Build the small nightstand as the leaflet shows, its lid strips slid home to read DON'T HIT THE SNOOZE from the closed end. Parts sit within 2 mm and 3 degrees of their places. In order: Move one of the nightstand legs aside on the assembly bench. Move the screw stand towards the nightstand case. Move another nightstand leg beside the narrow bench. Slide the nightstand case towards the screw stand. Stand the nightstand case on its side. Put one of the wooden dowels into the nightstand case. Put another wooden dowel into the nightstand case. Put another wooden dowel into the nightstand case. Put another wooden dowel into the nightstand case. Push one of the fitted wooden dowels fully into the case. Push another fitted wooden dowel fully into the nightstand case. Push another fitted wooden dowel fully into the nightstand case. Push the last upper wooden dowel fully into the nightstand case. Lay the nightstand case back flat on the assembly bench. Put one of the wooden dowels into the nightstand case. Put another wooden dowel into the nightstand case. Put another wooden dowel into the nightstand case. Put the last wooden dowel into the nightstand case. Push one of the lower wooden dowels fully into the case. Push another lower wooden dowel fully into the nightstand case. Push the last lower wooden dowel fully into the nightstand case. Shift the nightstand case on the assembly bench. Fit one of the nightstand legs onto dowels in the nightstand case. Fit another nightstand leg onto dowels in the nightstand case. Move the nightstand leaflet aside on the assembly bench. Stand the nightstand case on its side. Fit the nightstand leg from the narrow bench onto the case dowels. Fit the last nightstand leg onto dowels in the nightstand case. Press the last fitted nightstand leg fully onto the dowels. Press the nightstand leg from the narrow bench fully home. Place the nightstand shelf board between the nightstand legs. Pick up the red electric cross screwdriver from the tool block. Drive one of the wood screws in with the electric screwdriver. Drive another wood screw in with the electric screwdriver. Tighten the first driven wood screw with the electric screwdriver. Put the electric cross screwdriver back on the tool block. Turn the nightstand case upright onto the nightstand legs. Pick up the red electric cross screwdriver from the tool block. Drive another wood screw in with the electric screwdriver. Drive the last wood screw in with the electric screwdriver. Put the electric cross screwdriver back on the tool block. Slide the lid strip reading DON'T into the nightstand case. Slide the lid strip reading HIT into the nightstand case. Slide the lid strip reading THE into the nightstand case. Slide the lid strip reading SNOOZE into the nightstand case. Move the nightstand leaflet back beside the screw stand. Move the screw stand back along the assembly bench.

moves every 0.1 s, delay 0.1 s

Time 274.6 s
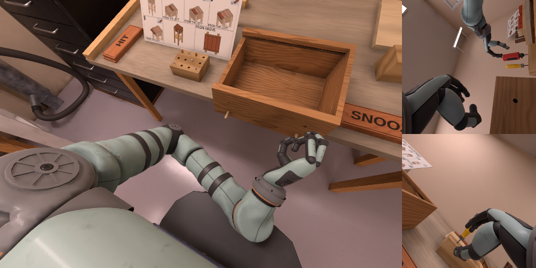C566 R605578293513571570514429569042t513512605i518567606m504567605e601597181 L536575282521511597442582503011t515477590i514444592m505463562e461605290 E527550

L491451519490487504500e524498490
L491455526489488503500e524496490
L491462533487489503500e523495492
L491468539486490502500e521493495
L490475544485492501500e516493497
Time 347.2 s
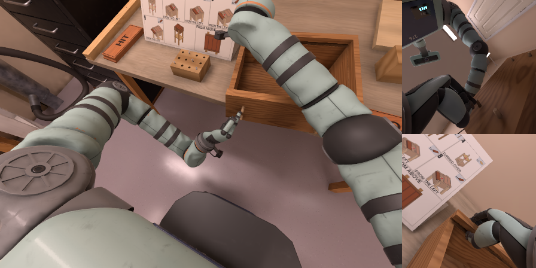C566 R529590363512597522547475585010t510547598i520568606m505572607e552568270 L510597304565475572475582551000t518463568i514459605m505463562e425580314 E527550

L508497514
L508497514
L508496514i500501500
Rt507519485i496465489m499474492
L507496512
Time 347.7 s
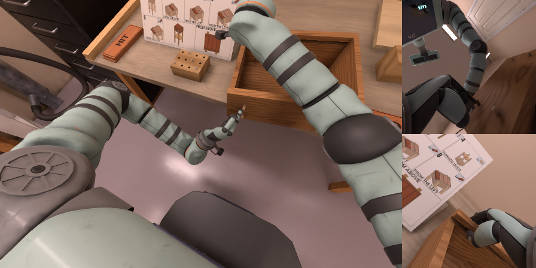C566 R529590363512597522546475585011t511549597i521571605m505574607e552568270 L510598306565475572475582551000t518463568i514458605m505463562e425580313 E527550

Li500503499
hold
Li500504498
Li500506498
Li500504498
Li500505498
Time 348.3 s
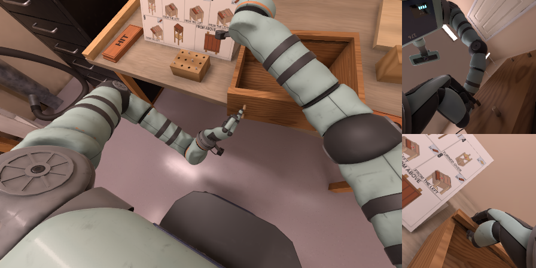C566 R529591363512597522546475585011t510549597i519571605m504574607e552567270 L511598306565475572475582551000t518463568i514457605m505463562e425580313 E527550

L506496512
hold
L504496506i501507498
L498496496
L492496484
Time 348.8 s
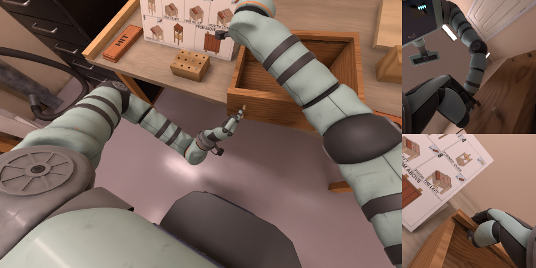C566 R529590363512597522546475585011t510549597i519571605m504574607e552567269 L510597305565475572475582551000t518463568i514458605m505463562e425580313 E527550

L486497472
L485498468i500499500e497507495
Rt509522484i499468490m500477493 L488498474
L493499483
L497499492i499496501
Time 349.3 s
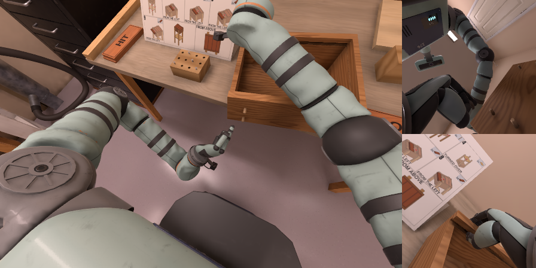C566 R528590362512597522546475585010t509546598i519567605m504571607e552568270 L504597293564476573474582550000t518463568i515463604m505463562e423582311 E527550

hold
hold
R501499499500500500500 Li500499501
hold
Li500499500
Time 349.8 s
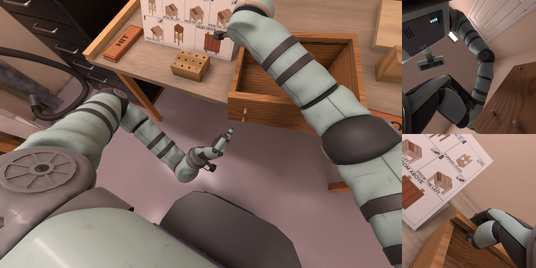C566 R528590362511597521546476585010t509545599i519566605m504570607e552568270 L503597292564476573474582550000t518463568i515461604m505463562e422583311 E527550

hold
Rt508521485i498474493m500482495
Rt504509495i499489498m500492498
Rt500499500i500501500m500501500
Rt500499500i500501500m500501500
Rt500498501i500502500m500502500
Rt500497501i500502500m500502500
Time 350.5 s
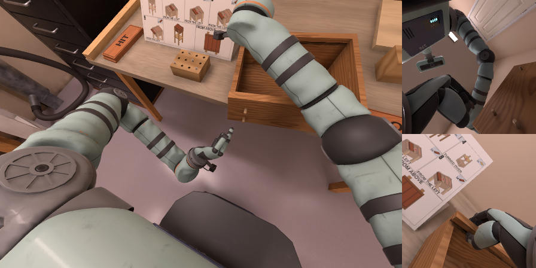C566 R528590362511597522546476585013t509544598i520568606m504572607e552568270 L503597292564476573474582550000t518463568i515460604m505463562e422583311 E527550

Rt500493502i500504500m500504500
Rt502474505i499507500m500506499
Rt504465504i499505499m499503498
Rt504474503i499501500m499499499
R500497498t502489501i499498500m499496499
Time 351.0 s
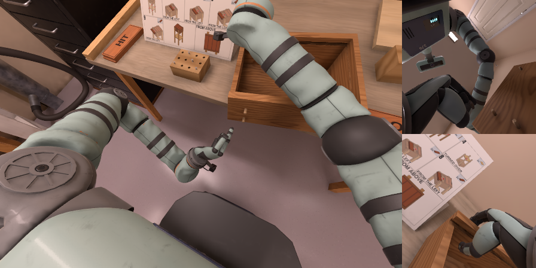C566 R528590362512597522546475585046t511517604i519575605m504577606e552568269 L503597292564476573474582550000t518463568i515460604m505463562e422583311 E527550

Ri499496500m500495499
Ri499496500m500495500
Ri500495500m500496500
Ri500496500m500496500
R501497500501496500500m500496500
R502495503501491500500m500496500
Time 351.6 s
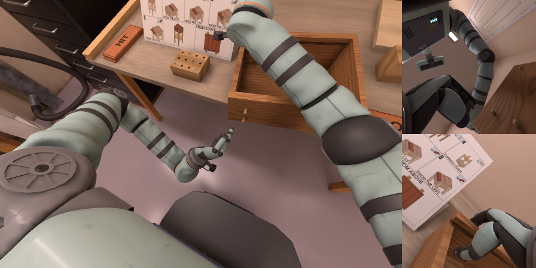C566 R528590362512597522546475585046t512511604i518569605m503572605e552568270 L503597292564476573474582550000t518463568i515460604m505463562e422583311 E527550

R504492505501488500500m500497500
R506490505501485500500
R519492500500488500500
R536496493500494500500
R545498488
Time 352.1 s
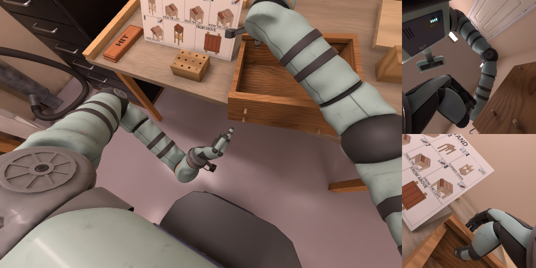C566 R532587364507597525527474593043t512511604i518568605m503568605e561568269 L503597292564476573474582550000t518463568i515460604m505463562e423583311 E527550

R547498486e536508486
R547498486e536505485
R547499486e532505484
R547499486e530504483
R546499486
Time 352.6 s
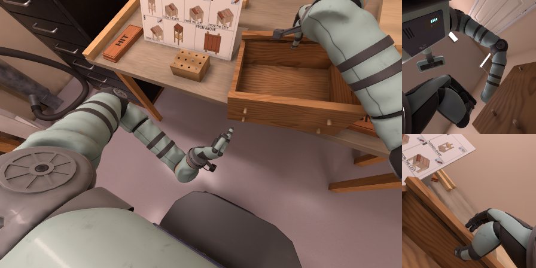C566 R557587358507596525526474593043t512511604i518568605m503568605e580573260 L503597292564476573474582550000t518463568i515460604m505463562e422583311 E527550

R542499487
R538500489
R525505492
R510509496
R502507498
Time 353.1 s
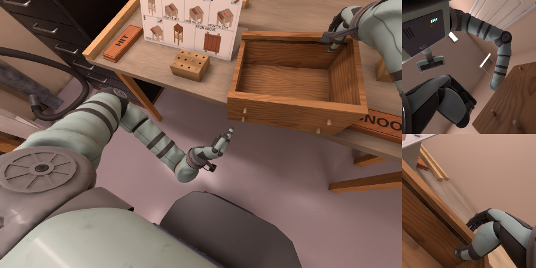C566 R578589352506597525526474593043t512511604i518568605m503568605e592575251 L503597292564476573474582551000t518463568i515460604m505463562e422583311 E527550

hold
hold
R500498499
hold
R500499500
hold
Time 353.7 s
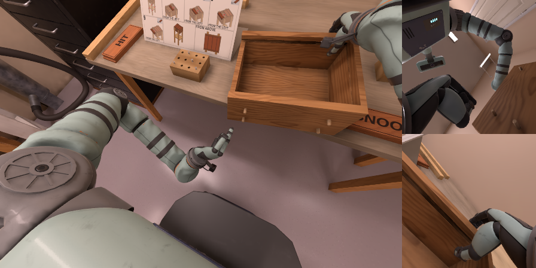C566 R579591352506597525526474593043t512511604i518568605m503568605e592575251 L503597292564476573474582550000t518463568i515460604m505463562e422583311 E527550

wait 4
Rt501504500i500495500m500495500
hold
Rt500504500i500495500m500495500
Rt500504500i500495500m500495500
Rt500504500i500495500m500495500
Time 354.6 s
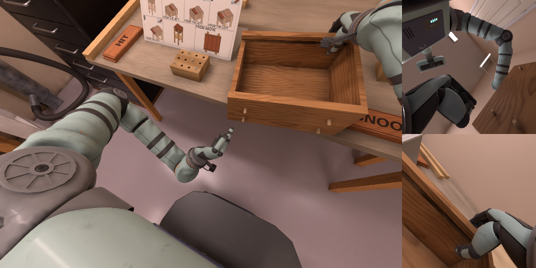C566 R579591352506597525526474593035t513515604i518563605m503563605e592575251 L503597292564476573474582550000t518463568i515460604m505463562e422583311 E527550

Rt500504500i500495500m500495500
Rt500504500i500495500m500494500
Rt500504500i500495500m500495500
Rt500504500i500495500m500494500
Rt500504500i500495500m500499500
